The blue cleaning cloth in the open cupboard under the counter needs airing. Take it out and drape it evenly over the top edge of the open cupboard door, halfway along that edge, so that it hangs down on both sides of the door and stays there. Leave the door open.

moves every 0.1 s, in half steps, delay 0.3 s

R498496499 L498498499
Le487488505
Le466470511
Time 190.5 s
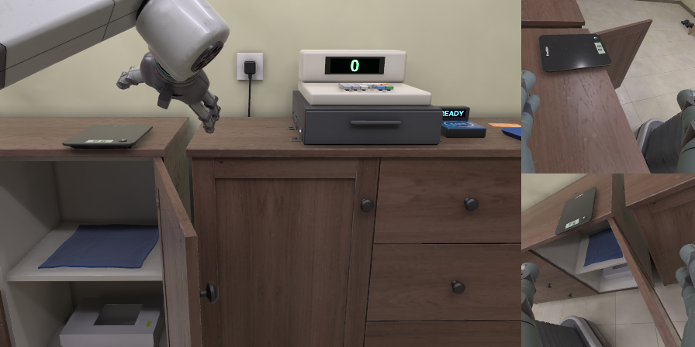C517 R467526422473544585591542507126t500425646i512574647m488574647e414516306 L330508530580547462466483407126t500575645i512426647m488426647e232529491

Le455458513
L497496498e452452514
Le454450515
Le459448514
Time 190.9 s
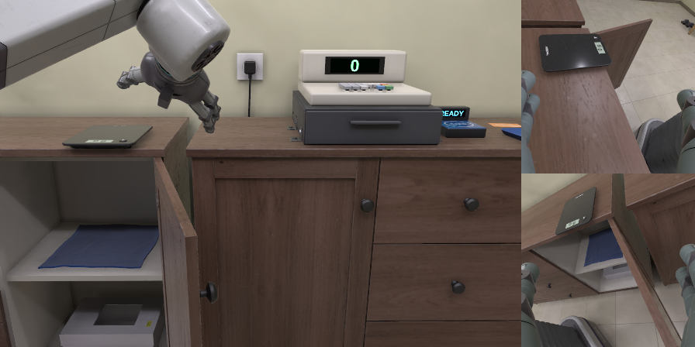C517 R467526422473544585591542507126t500425646i512574647m488574647e414516306 L331508530580547462466483407126t500575645i512426647m488426647e228526492

R498498499 Le468452512
hold
hold
hold
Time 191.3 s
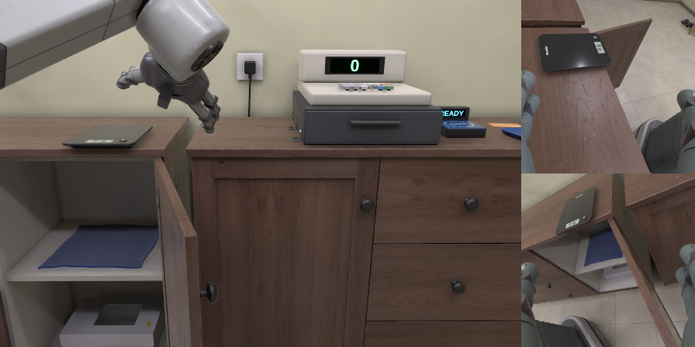C517 R467526422473544585591542507126t500425646i512574647m488574647e414516306 L330507530580547462466483407126t500575645i512426647m488426647e216513495

hold
R498494499 L498496499
Re503504502 Le499500504
Re504510501 Le500506507
R499496497e507514500 L498496499e502512508
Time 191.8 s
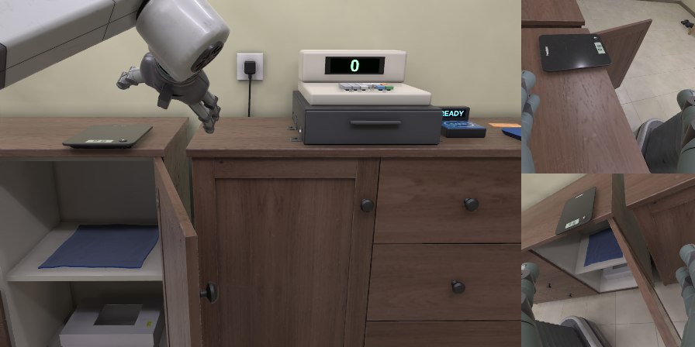C517 R467526422473544585591542507126t500425646i512574647m488574647e414516306 L330508530580547462466483407126t500575645i512426647m488426647e216512496

Re510518500 L498494499e502516511
Re510522500 Le503520514
R497494498e513526499 L498494496e504524515
Re513526499 Le505524518
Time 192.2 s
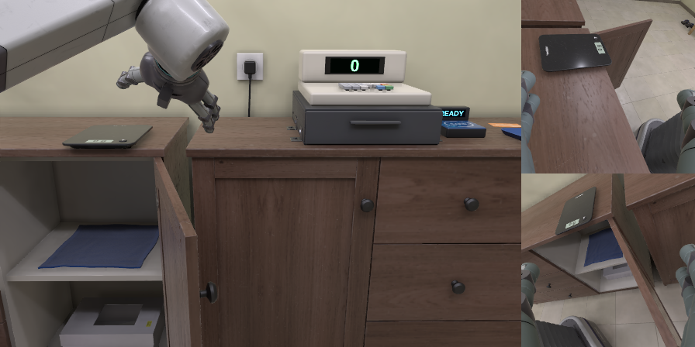C517 R467526422473545585591542507126t500425646i512574647m488574647e414518306 L330508531580547462466483407126t500575645i512426647m488426647e216513497

Re514530500 Le505528518
Re515532503 Le507528519
Re517532504 Le507528519
Re517534504 Le507528522
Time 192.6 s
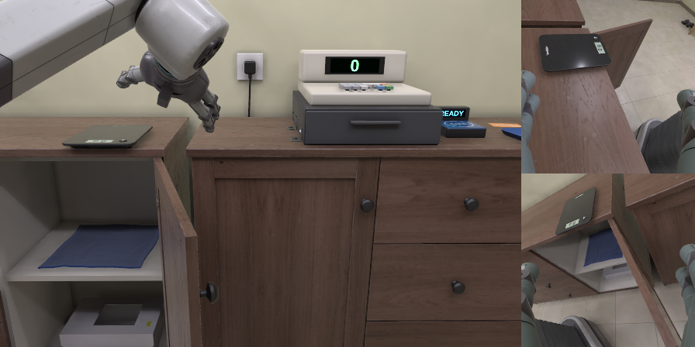C517 R467526422473545585591542507126t500425646i512574647m488574647e416523306 L330508530580547462466483407126t500575645i512426647m488426647e216518499

Re518534505 Le509528523
Re519536508 Le509530523
R498496499e519534508 Le510528521
Re517530507 L498496499e508524520
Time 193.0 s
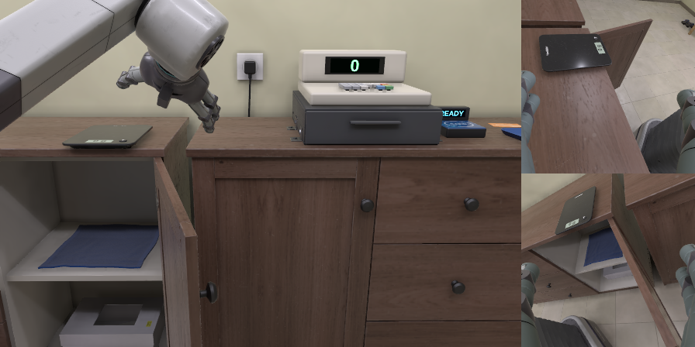C517 R467525421473545585591542507126t500425646i512574647m488574647e420532306 L330507530580547462466484407126t500575645i512426647m488426647e218527504

Re514526507 L497498498e508520517
Re514522507 Le504516515
R497498498e513516506 Le504510512
R498502499e509514504 L499502497
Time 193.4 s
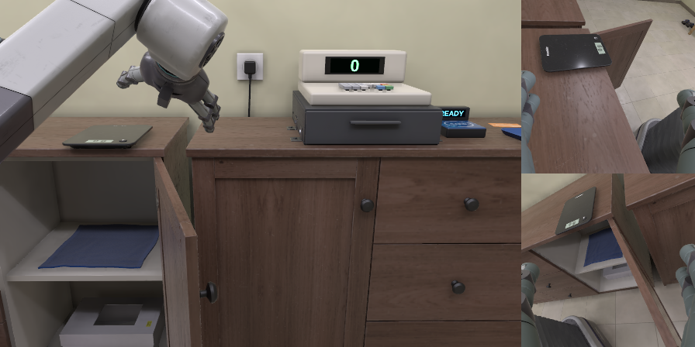C517 R467525422473545585591542507126t500425646i512574647m488574647e423538307 L330507531580547462466483407126t500575645i512426647m488426647e219532508

Re508506503
L498500499
hold
hold
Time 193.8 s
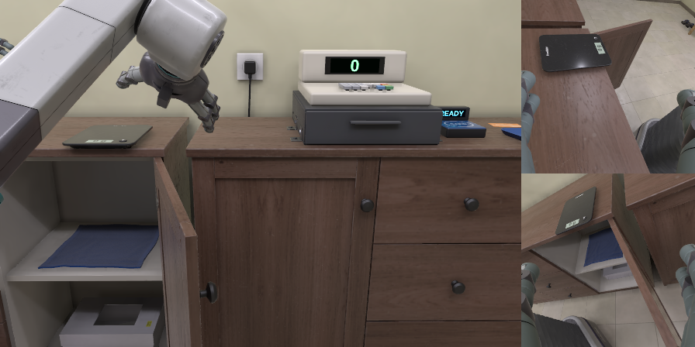C517 R467525422473545585591542507126t500425646i512574647m488574647e425543308 L330507530580547462466484407126t500575645i512426647m488426647e220535510

hold
hold
R489512509500498500500t500503500i500498500m500498500
R474522521497496501500t500508500i500492500m500492500
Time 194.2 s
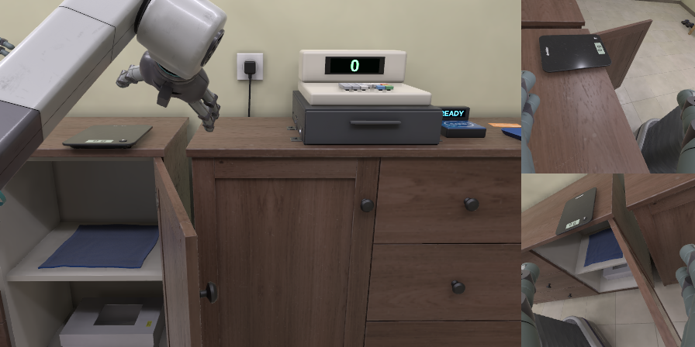C517 R467525422473544585591542507126t500425646i512574647m488574647e425543308 L330507530580547462466484407126t500575645i512426647m488426647e220536510

R460534534496492499500t500512500i500488500m500488500
R449542543496490499500t500511500i500489500m500489500
R439552551496490499500t500508499i500490499m500490499
R434556552494490498500t500506500i500489500m500489500
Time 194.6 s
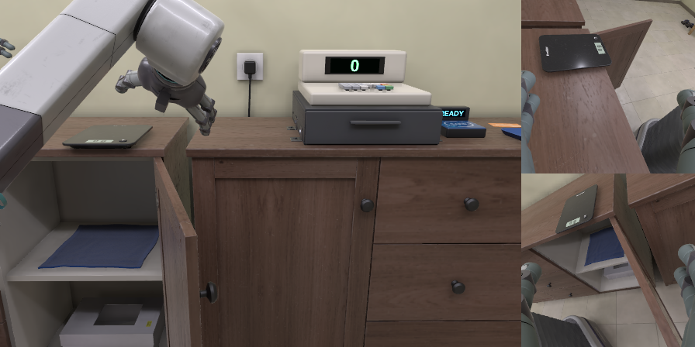C517 R465528424471545585590542508125t500429646i512570647m488570647e425544308 L330507530580547462466483407126t500575645i512426647m488426647e220536510

R429560551495490497500t500505500i500489500m500489500
R428560550497492498500t500506500i500488500m500488500
R426562549497492498500t500507500i500489500m500489500
R428564546497492498500t500508500i500489500m500489500
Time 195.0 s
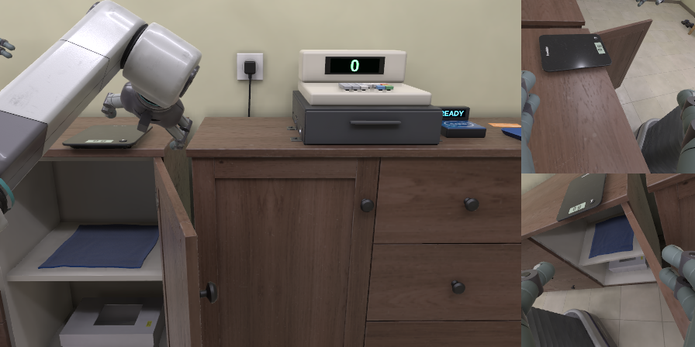C517 R452539435465549580590542513098t500441646i512556647m488556647e426543309 L330508530580547462466483407126t500575645i512426647m488426647e220536510

R432564543497494498500t500508500i500490500m500490500
R434568544497496498500t500509500i500495500m500495500
R441570547498496496500t500509500i500496500m500496500
R446574551497498498500t500509500
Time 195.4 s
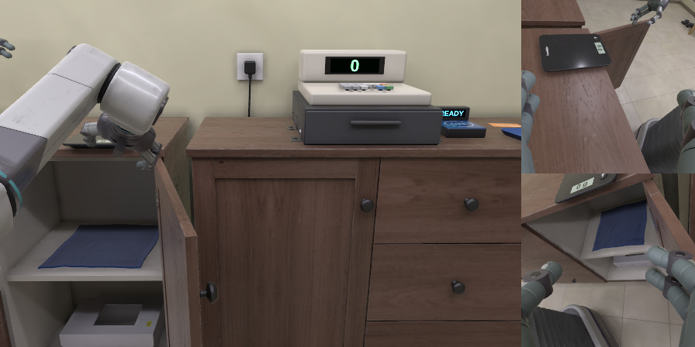C517 R434556447461552576589541519074t500450646i512541647m488541647e429545313 L330508530580547462466483407126t500575645i512426647m488426647e220536510

R453576552495500497500t500501499i500495499m500495499
R459580554494500494500t500511498i500488498m500488498
R467580555493502493500t500501500i500499500m500499500
R470582559491504492500t500502501i500503501m500503501
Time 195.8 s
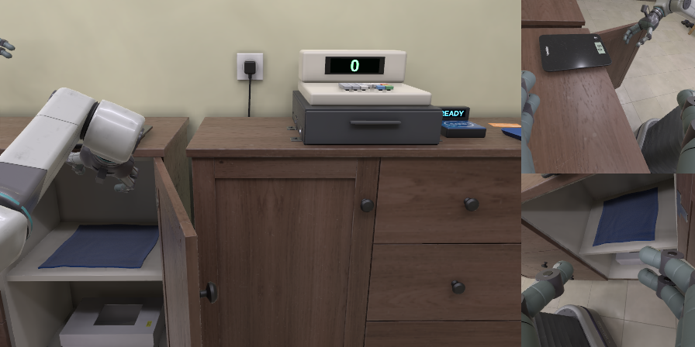C517 R422572459460555573590539520058t500460646i512536647m488536647e428556323 L330508531580547462466483407126t500575645i512426647m488426647e220536510

R473580561491504489500t500499501i500506501m500506501
R476580564491504489500
R478578565490506486500
R479578563488506485500
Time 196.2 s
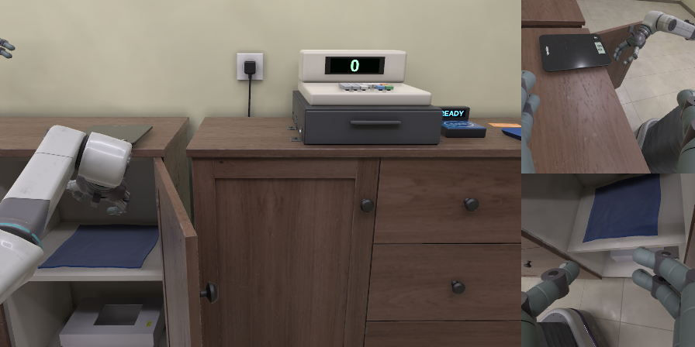C517 R415591472464562570592535516053t500463646i512533647m488533647e424568337 L330508531580547462466483407126t500575645i512426647m488426647e220536510

R481578567488506482500
R483574571487508479500
R485572572486508478500
R487572573486508478500
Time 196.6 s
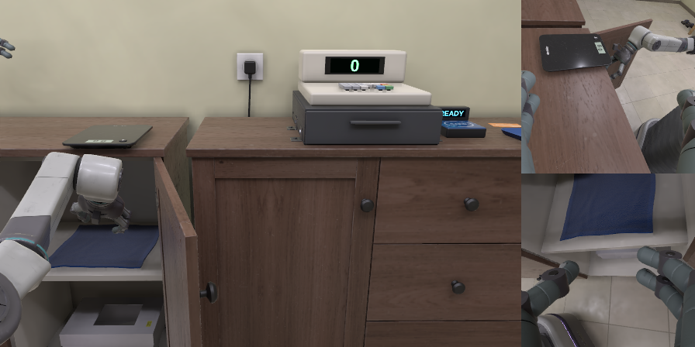C517 R410609486473571565596527511054t500464646i512535647m488535647e418577355 L330508531580547462466483407126t500575645i512426647m488426647e220536510

R493570575487510477500
R497564573486510474500
R498556567486508474500
R502544554488508478500e467484584
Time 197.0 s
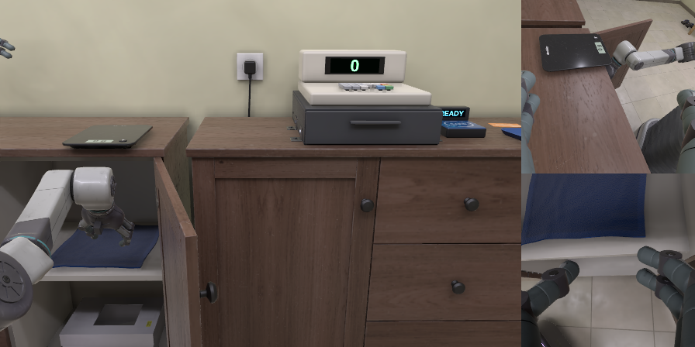C517 R408624501486579559599514504054t500464646i512535647m488535647e412581370 L330508531580547462466483407126t500575645i512426647m488426647e220536510

R502530540492506483500e475482565
R501518527496504488500
R499508512497502493500
R499502502
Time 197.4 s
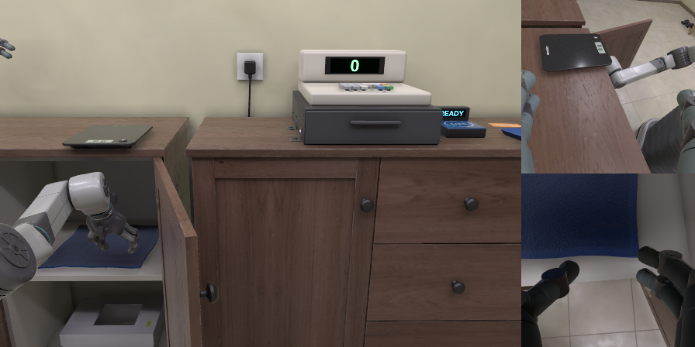C517 R408638517506586550600495497054t500464646i512535647m488535647e402579393 L330508531580547462466483407126t500575645i512426647m488426647e220536510

hold
hold
hold
R501496498
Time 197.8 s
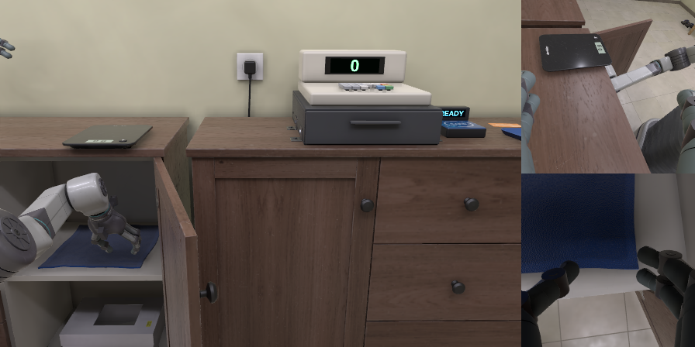C517 R408640520511587548599490496054t500464646i512535647m488535647e401578396 L330508531580547462466483407126t500575645i512426647m488426647e220536510

R501494498
hold
hold
R501496496
hold
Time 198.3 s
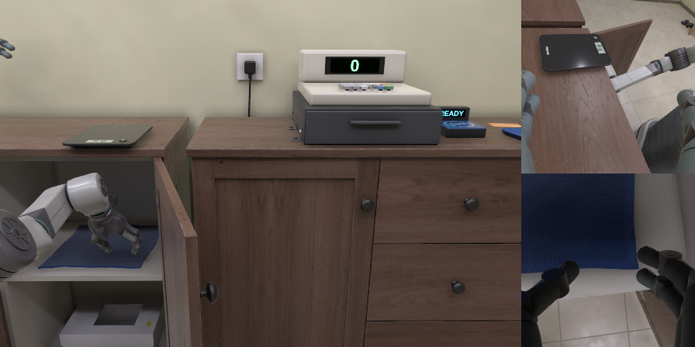C517 R408640520510587548599490496054t500464646i512535647m488535647e401578396 L330508531580547462466483407126t500575645i512426647m488426647e220536510

hold
R498510513496502502500
R498526528492504502500
R498536535489504502500
R499540531489502502500
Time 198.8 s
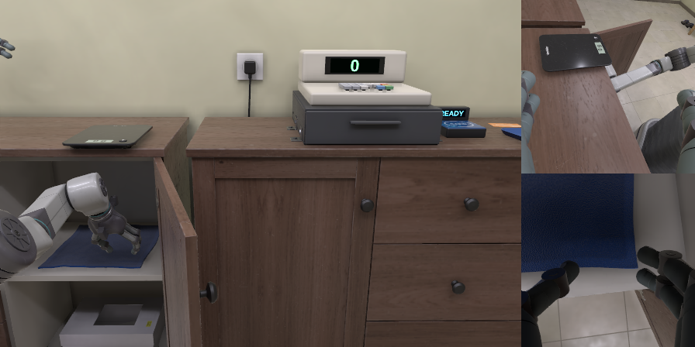C517 R408640519510587548599490496054t500464646i512535647m488535647e401578395 L330508531580547462466483407126t500575645i512426647m488426647e220536510

R499534519
R499524504
R499512497500502500500
hold
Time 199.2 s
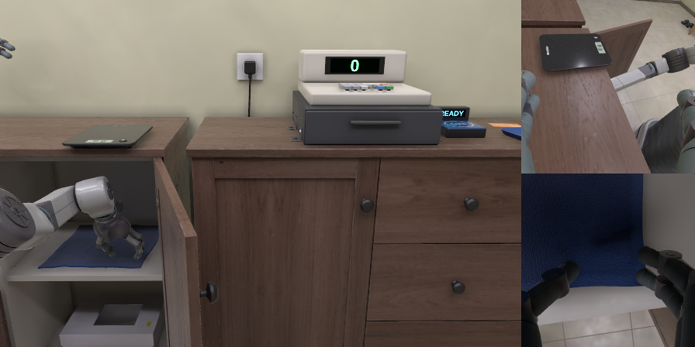C517 R408648526510591541600492495054t500464646i512535647m488535647e394573408 L330508531580547462466483407126t500575645i512426647m488426647e220536510

hold
hold
R502504497
R502508497
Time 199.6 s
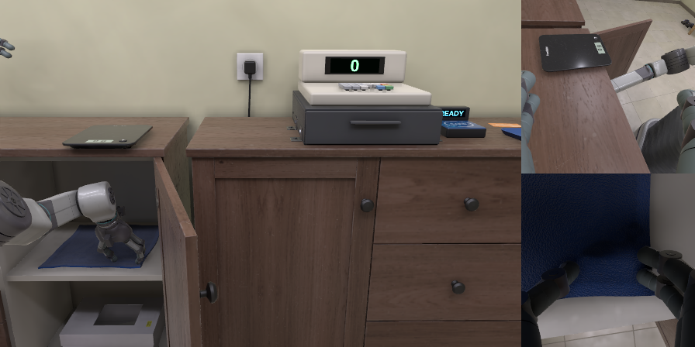C517 R408651527510591540599492494054t500464646i512535647m488535647e392571411 L330508530580547462466484407126t500575645i512426647m488426647e220536510

R501508496t500499500
hold
hold
hold
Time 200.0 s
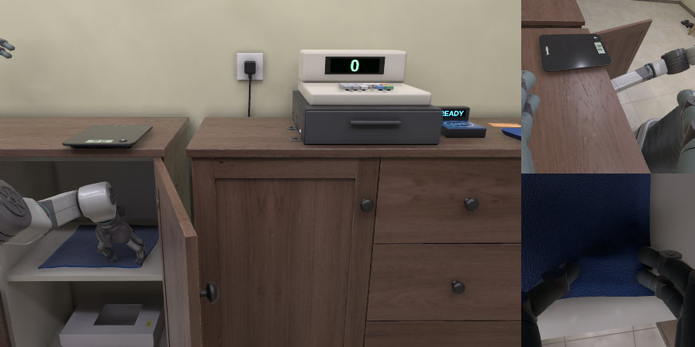C517 R408652527510591541600492494054t500464645i512535647m488535647e392571412 L330508530580547462466483407126t500575645i512426647m488426647e220536510

R501506496t500502500i500497500m500497500
R501504496t500504500i500495500m500495500
R501504496499500497500i500495500
Rt500504501i500495500m500495500
R501504496499502497500t500504501i500495500m500495500
Rt500504500i500495500m500495500
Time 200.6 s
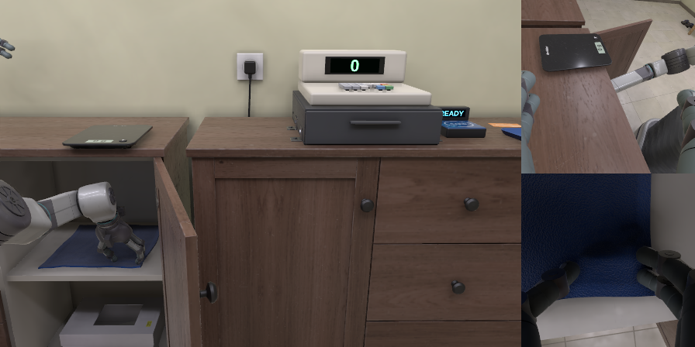C517 R408652527510591541600492494051t500465645i512532647m488534646e392571412 L330508531580547462466483407126t500575645i512426647m488426647e220535510

R502504494499502494500t500505500i500495500m500495500
Rt500505500i500495500m500495500
R502504494499502494500i500495500m500495500
R502504494499502494500t500505500i500495500m500495500
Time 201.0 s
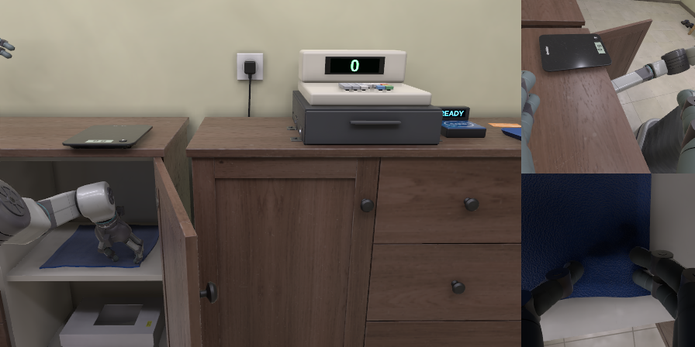C517 R408651528511591541599491494043t500468645i512527647m488530647e391571412 L330508531580547462466483407126t500575645i512426647m488426647e220535510

R500504493499504494500t500505500i500495500m500495500
R502504494499504494500i500495500m500495500
R502504494500502493500t500504500i500495500m500495500
R502504494500502493500t500504500i500495500m500495500
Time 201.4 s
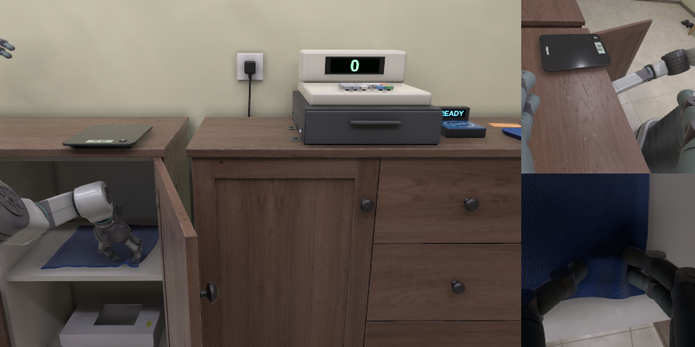C517 R408651528514590540599488492032t500473645i512520647m488525647e390571412 L330508531580547462466483407126t500575645i512426647m488426647e220535510

R503504492499502494500t500504500i500495500m500495500
Rt500504501i500495500m500495500
Rt500503501i500494500m500495500
Rt500504501i500494500m500495500
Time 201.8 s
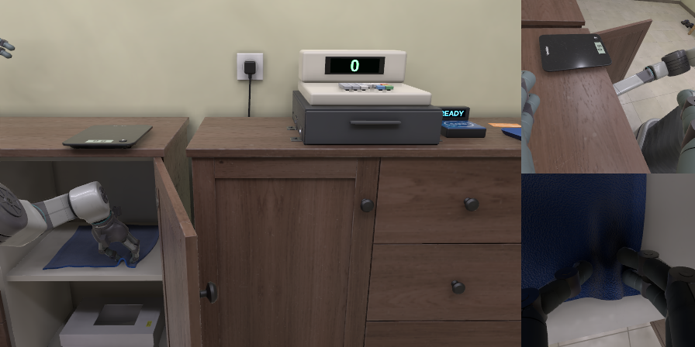C517 R407651528518590540598484491023t500477645i512515647m488520647e390572412 L330508531580547462466483407126t500575645i512426647m488426647e220535510

Rt500505500i500494500m500494500
Rt500505500i500494500m500494500
Rt500505500i500494500m500494500
Rt500505500i500494499m500493499
